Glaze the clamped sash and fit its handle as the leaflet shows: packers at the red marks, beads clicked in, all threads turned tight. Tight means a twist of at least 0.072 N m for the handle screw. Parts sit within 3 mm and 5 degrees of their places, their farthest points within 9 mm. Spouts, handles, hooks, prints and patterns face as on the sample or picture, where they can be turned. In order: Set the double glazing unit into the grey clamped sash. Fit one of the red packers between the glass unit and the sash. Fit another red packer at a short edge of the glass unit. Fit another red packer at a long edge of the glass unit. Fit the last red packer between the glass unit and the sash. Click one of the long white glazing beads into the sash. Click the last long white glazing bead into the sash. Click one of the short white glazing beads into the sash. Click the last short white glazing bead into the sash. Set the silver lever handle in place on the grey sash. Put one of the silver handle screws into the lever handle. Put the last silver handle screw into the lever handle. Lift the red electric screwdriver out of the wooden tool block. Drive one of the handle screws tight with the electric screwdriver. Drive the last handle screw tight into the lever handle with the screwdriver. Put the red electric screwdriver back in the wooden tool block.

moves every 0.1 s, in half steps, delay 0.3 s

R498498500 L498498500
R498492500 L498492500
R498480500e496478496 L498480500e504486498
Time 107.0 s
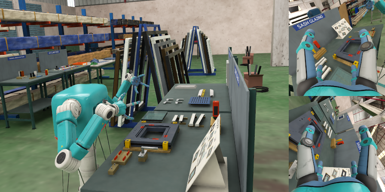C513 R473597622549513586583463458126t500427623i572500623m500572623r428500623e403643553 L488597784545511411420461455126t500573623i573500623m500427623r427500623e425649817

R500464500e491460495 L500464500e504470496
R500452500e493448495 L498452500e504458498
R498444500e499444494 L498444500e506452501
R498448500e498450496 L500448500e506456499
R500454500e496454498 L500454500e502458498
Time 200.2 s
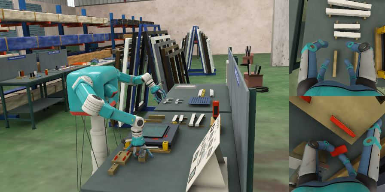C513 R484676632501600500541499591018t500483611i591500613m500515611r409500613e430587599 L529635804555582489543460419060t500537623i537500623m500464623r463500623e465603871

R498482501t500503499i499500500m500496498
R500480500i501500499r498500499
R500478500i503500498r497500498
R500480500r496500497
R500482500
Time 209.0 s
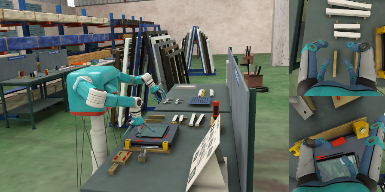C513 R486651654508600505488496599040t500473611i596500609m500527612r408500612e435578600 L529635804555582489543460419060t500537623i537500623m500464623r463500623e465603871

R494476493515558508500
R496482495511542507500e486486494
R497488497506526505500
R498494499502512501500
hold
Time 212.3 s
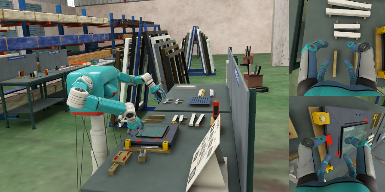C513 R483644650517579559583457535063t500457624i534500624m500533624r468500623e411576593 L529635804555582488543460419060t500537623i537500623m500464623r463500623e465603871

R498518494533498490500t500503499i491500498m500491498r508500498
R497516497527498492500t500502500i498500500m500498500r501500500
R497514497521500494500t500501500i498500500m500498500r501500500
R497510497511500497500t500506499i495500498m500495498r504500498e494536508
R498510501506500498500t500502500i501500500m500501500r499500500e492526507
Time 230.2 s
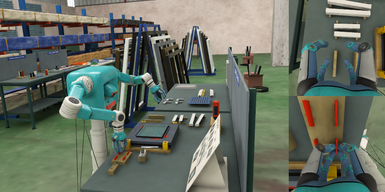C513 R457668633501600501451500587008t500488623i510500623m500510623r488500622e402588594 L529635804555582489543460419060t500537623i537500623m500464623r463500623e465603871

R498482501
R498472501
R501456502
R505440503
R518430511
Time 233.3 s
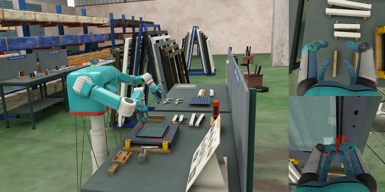C513 R492652719509600499452505587008t500488623i510500623m500510623r488500623e469606650 L530635804555582489543460419060t500537623i537500623m500464623r463500623e465603871

R496506501
R498508501
R498508501499498498500
R500508500
R500506500
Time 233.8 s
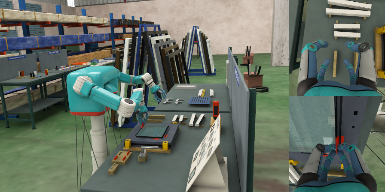C513 R491653719509600499451505587008t500488623i510500623m500510623r488500623e469606650 L530635804555582489543460419060t500537623i537500623m500464623r463500623e465603871

R500504500
R500502500
R500500500
R500500500
hold
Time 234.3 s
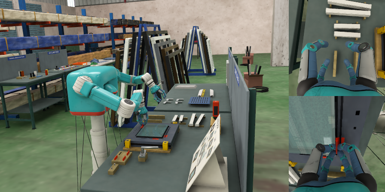C513 R491656719510599499451506587008t500488623i510500623m500510623r488500623e468607650 L530635804555582489543460419060t500537623i537500623m500464623r463500623e465603871

hold
R498498501t500502500i497499499m499495498r505499497
hold
Ri498499499m499497498r504500498
Rt500501499i499500499m500499499r501500499
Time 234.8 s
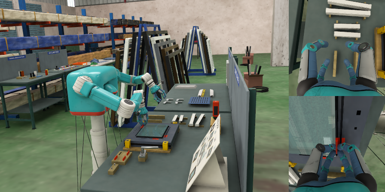C513 R491656719510599499451506587008t500488623i510500623m500510623r488500623e468608650 L529635804555582489543460419060t500537623i537500623m500464623r463500623e465603871

Rt500499500i501500500m500501500r499500501
Rt500498499i502500500m500502500r498500500
Rt500496500i503500500m500503500r496500500
Rt500495500i504500500m500504500r495500500
Rt500495500i506500500m500508500r495500500
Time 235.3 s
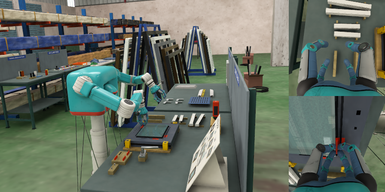C513 R491656719510599499451506587009t500488623i511500623m500511623r487500623e468608650 L530635804555582489543460419060t500537623i537500623m500464623r463500623e465603871

Rt500497500m500506500
hold
hold
hold
R500496500501500502500
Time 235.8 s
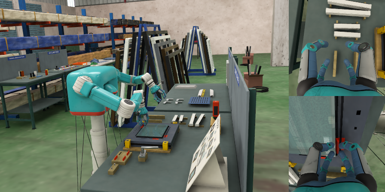C513 R491656719510599499451506587022t500482623i517500623m500517623r482500623e468608650 L530635804555582489543460419060t500537623i537500623m500464623r463500623e465603871

R500494500501500504500
R500488500502500506500
R502484501502500508500
R502482501503500510500
R502486501503500510500
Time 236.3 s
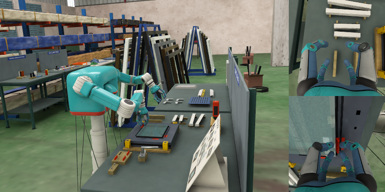C513 R491656719508600500451504587024t500481623i518500623m500519623r481500623e468608650 L530635804555582489543460419060t500537623i537500623m500464623r463500623e465603871

R501490502
R498494501501500502500
R498496501
hold
hold
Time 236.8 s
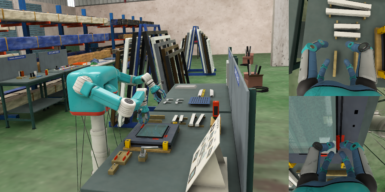C513 R492653719501600502451499587024t500481623i518500623m500519623r481500623e469606650 L530635804555582489543460419060t500537623i537500623m500464623r463500623e465603871

R498498499498500492500t500498500i502500500m500502500r498500500
R495498497494500481500
R491498497491502469500i502500500
R489498497489502464500
R489500497490500466500
R491504498491500471500
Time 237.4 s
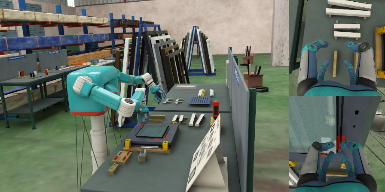C513 R492653719508600500451504587026t500480623i519500623m500520623r480500623e469606650 L530635804555582489543460419060t500537623i537500623m500464623r463500623e465603871

R496512499497500482500
R498516499
R499516498499500498500
R502512499
hold
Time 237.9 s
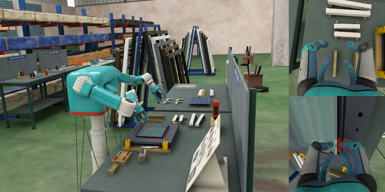C513 R490655718534594493455523586028t500479623i520500623m500521623r479500623e469606650 L529635804555582489543460419060t500537623i537500623m500464623r463500623e465603871

R502500499
R504498499
R506496498
R506496498
R504498499
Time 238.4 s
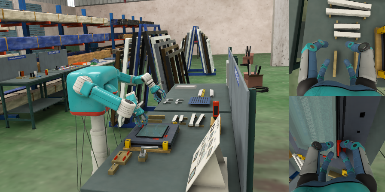C513 R491657718534594492455523586028t500479623i520500623m500521623r479500623e468608650 L529635804555582489543460419060t500537623i537500623m500464623r463500623e465603871

hold
R500496500
R498494501
R496490501
R496484501
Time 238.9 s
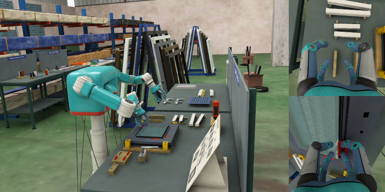C513 R492657718534594492455523586028t500479623i520500623m500521624r480500623e469607650 L529635804555582489543460419060t500537623i537500623m500464623r463500623e465603871

R496478501501500504500
R498478501504500513500
R499484504507500523500
R504492505508500533500
R504496505509500537500
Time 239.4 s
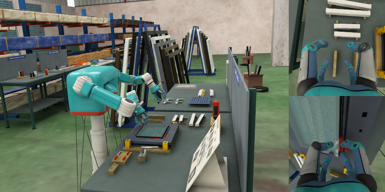C513 R492655718533594493455523586028t500479623i521500623m500521624r480500623e469606650 L529635804555582489543460419060t500537623i537500623m500464623r463500623e465603871

R501496504509500531500
R501498502506500521500
R501498502503500511500
R499498502502500506500
hold
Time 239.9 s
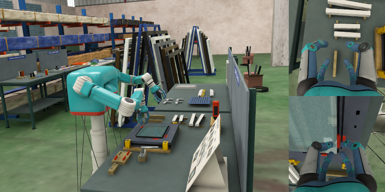C513 R492653719507600500451504587028t500479623i521500623m500521624r480500623e469605650 L530635804555582489543460419060t500537623i537500623m500464623r463500623e465603871

hold
hold
R499498498499500498500t500492500i509500500m500508500r491500500
R501498498499500496500t500483500i517500500m500517500r483500500
R503498497498500494500t500481500i520500500m500520500r480500500
R503496497498500492500t500486500
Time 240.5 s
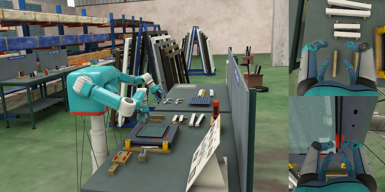C513 R492653719501600501451499587028t500479623i521500623m500521624r479500623e469606650 L530635804555582489543460419060t500537623i537500623m500464623r463500623e465603871

R503498495497500490500
R505498494497500490500
R505498494498500492500
R505498494498500492500
R503498495498500492500
